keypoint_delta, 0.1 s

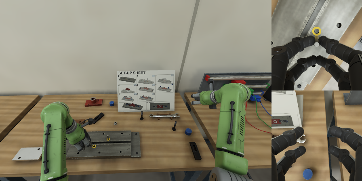R 359 450 537, -2 71 71, 100 0 2, 39, tips 18 -28 147, 18 28 147, -18 28 147, -18 -28 147. L -250 578 347, 18 98 11, 51 0 -86, 3, tips 18 9 146, 18 -10 146, -18 -5 145, -18 5 145. Base. Camera 659, 0 58 81, 100 0 0

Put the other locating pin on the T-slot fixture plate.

R500500500495500500504500501t500500500i500500500m500500500r500500500 L504504502498499504503499496t500485493i500523488m500520489r500481489 B500500500
